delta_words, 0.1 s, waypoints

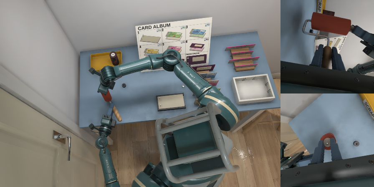R -283 1154 496, -31 95 4, 29 5 96, 17. L -247 1226 422, 22 6 97, 5 -100 5, 21. Base. Camera 2119, -7 93 37, 100 7 0

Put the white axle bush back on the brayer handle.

R down 5 tipaway 0 close 16 L left 1 up 2 tipaway 0 close 21 B500500500
